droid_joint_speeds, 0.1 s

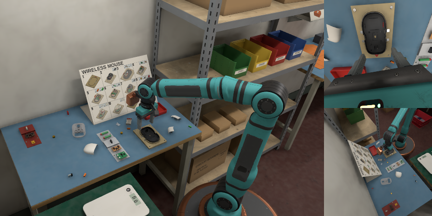R joints -1 -8 118 0 68 17, 564 9 866, 3 -1 -100, 27 96 0, 74. Camera -23 1036 1829, 36 -73 -58, -87 -49 8

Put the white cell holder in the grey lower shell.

[0.17, 0.30, -0.30, 0.21, -0.27, -1.79, 0.69]
